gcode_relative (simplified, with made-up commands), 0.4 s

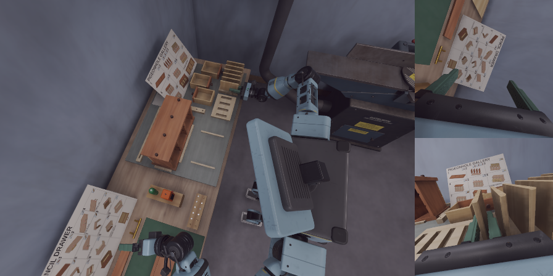R 446 -605 72, 100 -1 0, -1 -100 0, 17. L 598 382 342, 84 28 -46, 43 15 89, 110. Base. Camera 338 213 1182, 13 -36 -92, -96 -28 -3

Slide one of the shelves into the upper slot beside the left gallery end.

T1 G91 G1 X0.2 Y0.0 Z3.6 A0.0 B0.0 C0.0 S0.3
